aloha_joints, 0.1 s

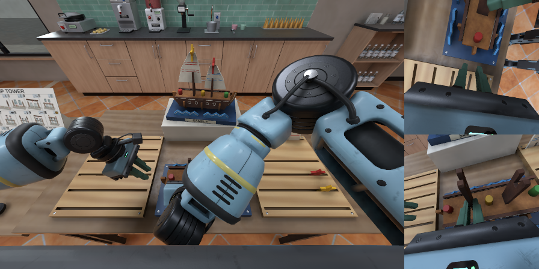R joints 125 -9 -120 123 -132 94 -39, 386 39 115, 76 0 -65, 0 -100 0, 7. L joints 87 61 -72 123 90 -71 -32, 403 192 115, -1 -42 -91, -100 0 1, 20. Torso joints 436. Base. Head 0 47. Camera 177 0 547, 68 0 -73, 0 -100 0
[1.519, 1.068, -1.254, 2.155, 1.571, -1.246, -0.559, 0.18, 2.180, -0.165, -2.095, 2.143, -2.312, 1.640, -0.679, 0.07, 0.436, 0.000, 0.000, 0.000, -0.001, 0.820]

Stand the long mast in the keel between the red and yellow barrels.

[1.519, 1.068, -1.254, 2.154, 1.571, -1.246, -0.560, 0.18, 2.174, -0.167, -2.102, 2.139, -2.318, 1.638, -0.675, 0.18, 0.436, 0.000, 0.000, 0.000, -0.002, 0.820]
